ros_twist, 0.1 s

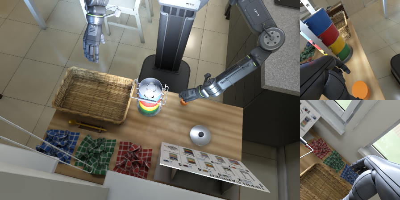R 500 -271 397, 0 0 -100, 100 0 0, 81, tips 13 -10 103, 18 89 104, 3 90 105, -11 90 102, -24 88 86. L 450 149 83, -20 3 -98, -26 96 9, 40, tips 12 -3 105, 13 -75 105, 5 -36 62, -9 -34 55, -18 -33 50. Base. Camera 976 17 1069, -42 -5 -91, -22 97 4

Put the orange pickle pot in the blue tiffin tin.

right_twist: {linear: {x: 0.000, y: 0.000, z: 0.000}, angular: {x: 0.00, y: 0.00, z: 0.00}}
right_gripper: {position: 0.081}
right_thumb: {thumb_x: 0.000, thumb_y: 0.000, thumb_z: 0.000}
right_index: {index_x: 0.000, index_y: 0.000, index_z: 0.000}
right_middle: {middle_x: 0.000, middle_y: 0.000, middle_z: 0.000}
right_ring: {ring_x: 0.000, ring_y: 0.000, ring_z: 0.000}
right_little: {little_x: 0.000, little_y: 0.000, little_z: 0.000}
left_twist: {linear: {x: 0.001, y: 0.002, z: -0.033}, angular: {x: 0.00, y: 0.00, z: 0.00}}
left_gripper: {position: 0.040}
left_thumb: {thumb_x: 0.000, thumb_y: 0.000, thumb_z: 0.000}
left_index: {index_x: 0.000, index_y: 0.000, index_z: 0.000}
left_middle: {middle_x: 0.000, middle_y: 0.000, middle_z: 0.000}
left_ring: {ring_x: 0.000, ring_y: 0.000, ring_z: 0.000}
left_little: {little_x: 0.000, little_y: 0.000, little_z: 0.000}
cmd_vel: {linear: {x: 0.000, y: 0.000}, angular: {z: 0.00}}
